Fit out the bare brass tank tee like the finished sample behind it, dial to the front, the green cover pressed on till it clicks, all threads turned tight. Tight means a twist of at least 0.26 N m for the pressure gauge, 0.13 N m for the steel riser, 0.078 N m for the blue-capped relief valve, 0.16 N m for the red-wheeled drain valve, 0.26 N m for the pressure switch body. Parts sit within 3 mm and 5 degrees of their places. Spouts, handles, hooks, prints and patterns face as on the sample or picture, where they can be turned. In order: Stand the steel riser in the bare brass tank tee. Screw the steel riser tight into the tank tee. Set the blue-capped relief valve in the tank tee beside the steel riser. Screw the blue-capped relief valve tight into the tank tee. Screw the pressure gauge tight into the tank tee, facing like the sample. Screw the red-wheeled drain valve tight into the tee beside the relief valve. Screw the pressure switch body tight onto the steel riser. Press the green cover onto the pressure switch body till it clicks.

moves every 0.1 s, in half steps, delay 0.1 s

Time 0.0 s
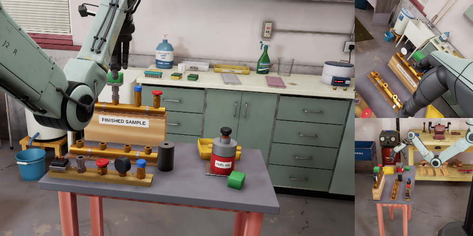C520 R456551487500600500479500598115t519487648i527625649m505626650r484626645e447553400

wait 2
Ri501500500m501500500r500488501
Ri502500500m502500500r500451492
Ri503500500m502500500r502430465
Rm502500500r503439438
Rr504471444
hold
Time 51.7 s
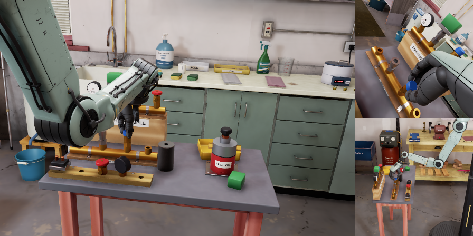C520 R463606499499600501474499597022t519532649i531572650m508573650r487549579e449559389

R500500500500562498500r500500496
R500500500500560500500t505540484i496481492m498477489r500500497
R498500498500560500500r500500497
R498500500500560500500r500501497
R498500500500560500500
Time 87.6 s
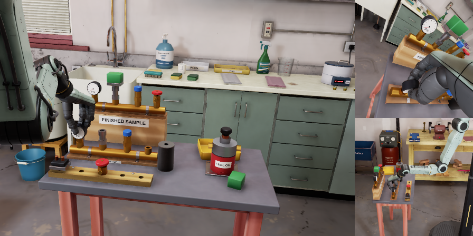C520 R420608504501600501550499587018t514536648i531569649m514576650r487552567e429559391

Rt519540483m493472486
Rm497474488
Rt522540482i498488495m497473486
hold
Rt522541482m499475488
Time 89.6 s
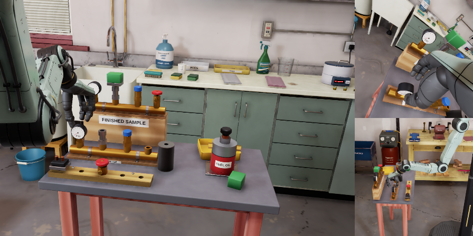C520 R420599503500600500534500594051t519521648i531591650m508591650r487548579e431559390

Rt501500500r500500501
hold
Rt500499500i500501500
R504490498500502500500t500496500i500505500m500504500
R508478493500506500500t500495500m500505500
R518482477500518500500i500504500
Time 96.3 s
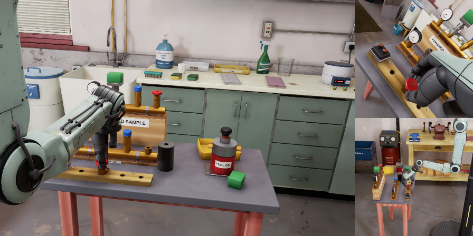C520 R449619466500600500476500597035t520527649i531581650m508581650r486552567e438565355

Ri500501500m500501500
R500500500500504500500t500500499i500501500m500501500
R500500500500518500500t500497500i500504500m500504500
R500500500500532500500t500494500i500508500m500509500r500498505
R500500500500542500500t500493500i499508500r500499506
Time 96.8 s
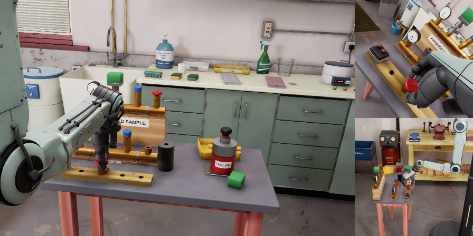C520 R449619466500600500485500599041t520524648i532585650m508585650r486552568e437565353

R500500500500548500500t500496500r500499506
R500500500500550500500t500499500r501499506
R500500500500550498500r501498505
R500500500500552498500r501498505
R500500500500552500500t500501501r500499503
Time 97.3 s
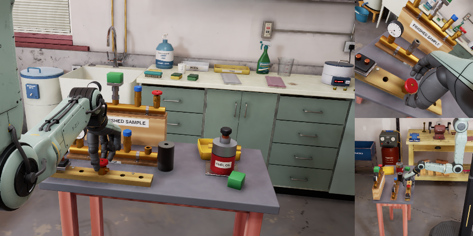C520 R449619466500600499536500593053t519520648i531592650m508592650r487549578e438565351

R500500500502550500500
R500500500500554500500t500501500
R500500500500558500500
R500500500500562500500
R500500500498566500500
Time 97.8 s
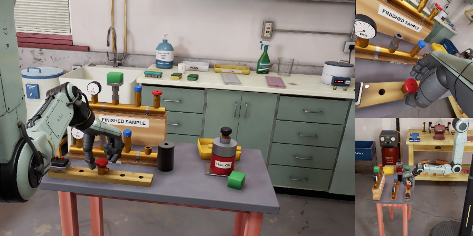C520 R449619466500600501574500567052t520521649i531592650m508592650r487549580e438565358

R500500500498574500500
R500500500498568500500
R498500502498538500500
R500500500498512500500
hold
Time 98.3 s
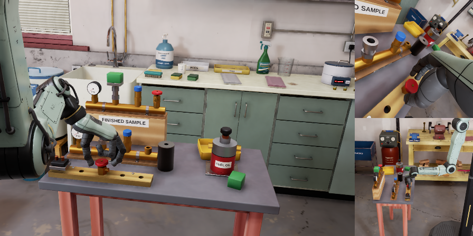C520 R449619466500600500598500522052t520521649i531592650m508592650r487549580e435564370

hold
hold
R498502502i500499500m500499500
R496502502t500504500i500495500m500495500
hold
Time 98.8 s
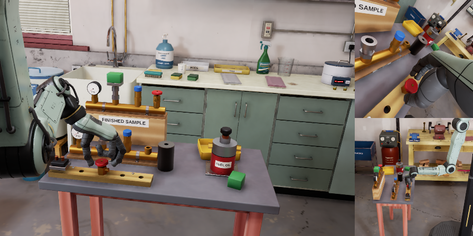C520 R449620466500600500598500522051t520521649i531591650m508591650r487549580e435564371

R498500500t500504500i500495500m500494500
Rt500504500i500495500m500494500
Ri500495500m500494500
Rt500504500i500495500m500494500
Rt500499500i500495500m500500499
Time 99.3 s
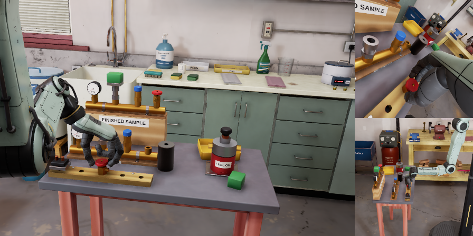C520 R448620466500600500598500522038t520526649i531583650m508583650r487549580e435564371

Rt500501500i500499500m500498499
Rt501515497i499493498m500492497r500500498
Rt503530492i498487496m499485495r500500496
hold
Rt502529492i498486496m499485495r500500496
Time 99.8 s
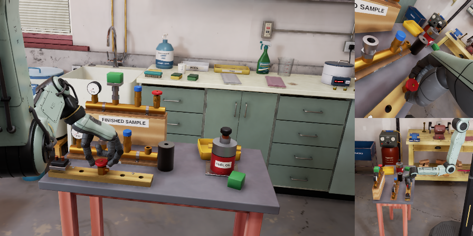C520 R448620466500600500598500522034t520528648i531580650m508582650r487549577e435564371

R500496500t502528492r500500497
R500482500r500500497
R500462500r500501497
R502436504500496500500r500501497
R509420507500488500500t503530491i498485496m500484494r500501497
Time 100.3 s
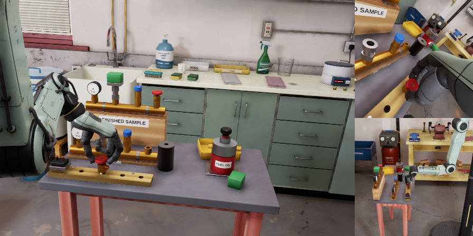C520 R448614466500600500597500522034t520528648i531580650m508581650r487549572e435564371

R521430517500470500500t503534489i498483495m500483493r500501497
R532454528500452500500t504538487i498482494m500481492
R538478533500444500500t504539486i497481494m499480492r500501498
R539492535500442500500i497481494r500501499
R538498533502442500500t504539486
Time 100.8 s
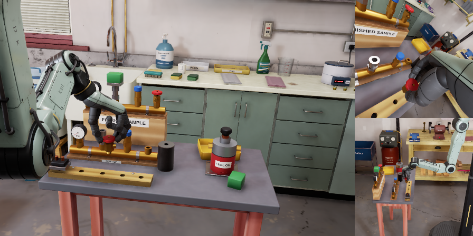C520 R456601473500600499582501557033t520529648i531580650m508581650r487551568e438564369

R536500534502442500500
R536500534502444500500
R536500534502446500500
R536500532502446500500
R536500534502444500500
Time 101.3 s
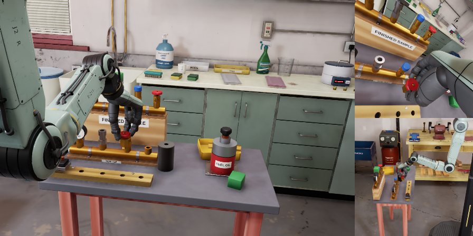C520 R466601482500600499541501591033t520529648i531580650m507581650r487551568e441564372

R538500533502444500500
R538498533500444502500
R538498533500444502500
R539498535502442500500
R536502532502446500500
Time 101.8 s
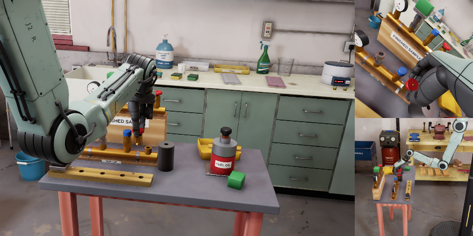C520 R476601491500600500489500599033t520529648i531580650m507581650r487551568e452560387

R532504528500452500500
R521514517500468500500
R509526507500486500500
R502522500500496500500
hold
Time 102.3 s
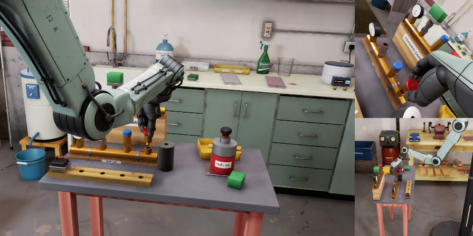C520 R482606497500600499459501591033t520529648i531580650m507581650r487551568e459555396

R500498500
hold
R500500500
R500500498500498500500
R500502496500496500500
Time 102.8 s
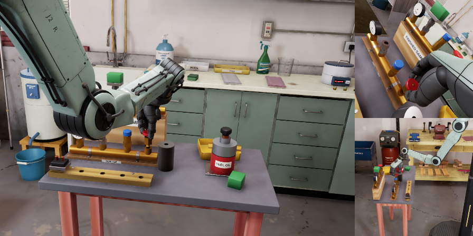C520 R482606497500600500458500591033t520529648i531580650m507581650r487551568e459555396

R500506498
R502508500
R500508500
R500508500
R500510500
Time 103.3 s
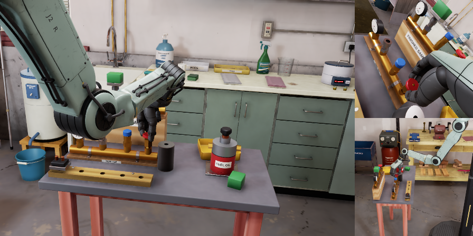C520 R482608496500600499457501590033t520529648i531580650m507581650r487551568e459555396

R500508500
R500498500
hold
hold
hold
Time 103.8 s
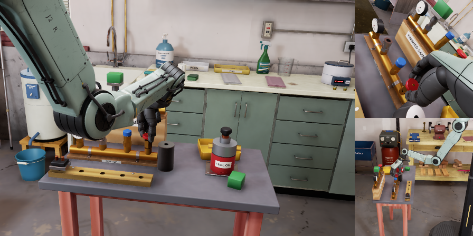C520 R482608496500600500457500590033t520529648i531580650m507581650r487551568e459555395

hold
hold
R500500502500506500500
R500502500500512500500
R500502500500526500500
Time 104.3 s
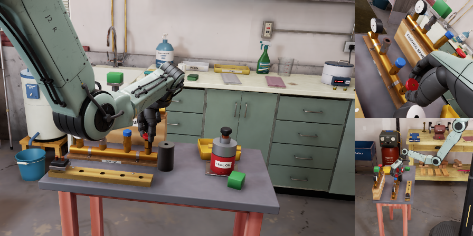C520 R482608496500600500463500593033t520529648i531580650m507581650r487551568e458555395

R500502502500538500500
R500502500500542500500
R500502500500542500500
R500502500500540498500
R500502500500536498500
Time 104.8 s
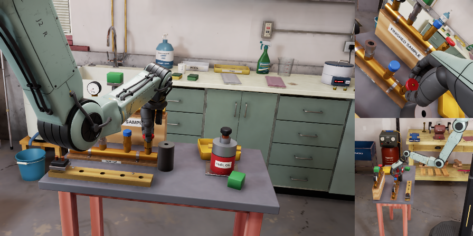C520 R482608496500600500498500600033t520529648i531580650m507581650r487551568e453559388

R500502500500522500500
Rt503539486m500481493
hold
R500502500500500500500
hold
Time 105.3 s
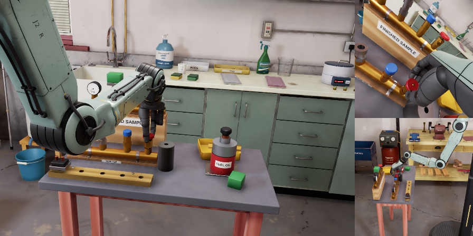C520 R482608496500600500508500600033t519529648i531580650m508581650r487551568e451560387

R498502504500498500500t502530491i498485496m500485495
R489502517500484500500t501510498i499495499m500495499
R476500532500468500500t501500500i500501500m500501500
R467500540500460500500t502502500
R465502545502460500500t502506499i501505500m500504500
R479502548502460500500t498508499i500503500
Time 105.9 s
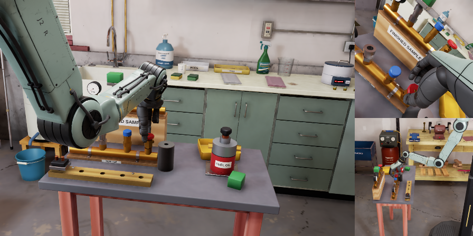C520 R477608501500600499485501599043t523518650i531580650m508581650r487551568e454556395

R501500546502460500500t495506499i500504500m500504500
R526498532502468502500t493499499i500507500m500506500r500499503
R543498513500478502500t493495499i500508500m500507500r500499506
R545500487t492491500r500499506
R536500465t495487501r500499507
